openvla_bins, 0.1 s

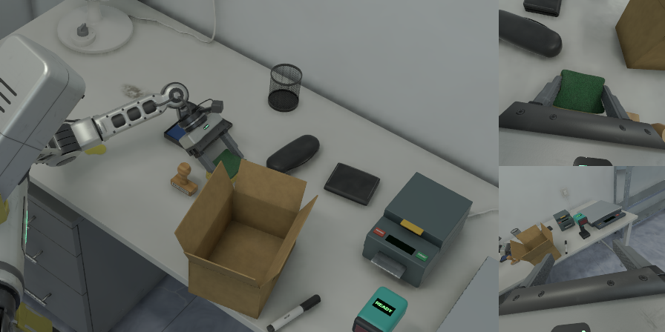R -97 344 1282, 77 -12 63, 53 67 -52, 110. L -51 -2 1981, 60 78 19, -57 58 -59, 73. Camera 2250, 6 -69 -73

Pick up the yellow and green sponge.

128 128 128 128 128 128 255 129 119 119 128 127 127 167
